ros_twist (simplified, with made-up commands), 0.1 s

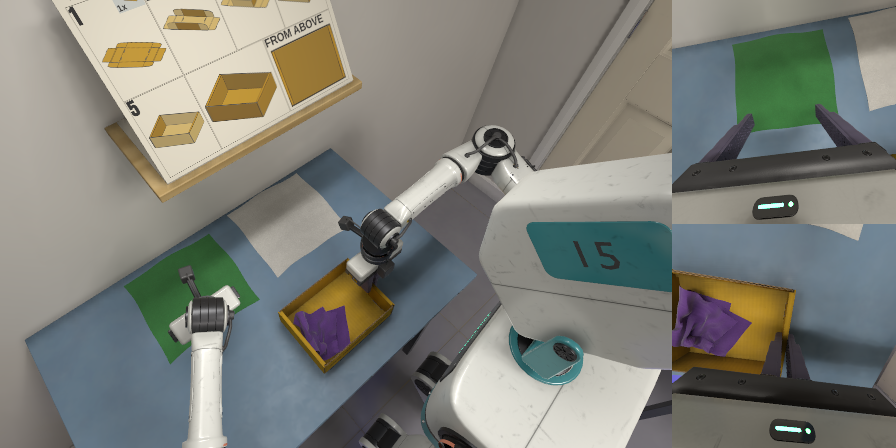R 393 -43 52, -1 -1 -100, -9 -100 1, 9. L 617 282 76, 47 -5 -88, -11 -99 0, 115. Base. Camera 183 332 969, 36 -41 -84, -73 -69 2

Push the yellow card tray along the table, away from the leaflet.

right_twist: {linear: {x: 0.002, y: 0.020, z: 0.005}, angular: {x: 0.00, y: 0.00, z: 0.00}}
right_gripper: {position: 0.007}
left_twist: {linear: {x: 0.000, y: 0.000, z: 0.000}, angular: {x: 0.00, y: 0.00, z: 0.00}}
left_gripper: {position: 0.115}
cmd_vel: {linear: {x: 0.000, y: 0.000}, angular: {z: 0.00}}
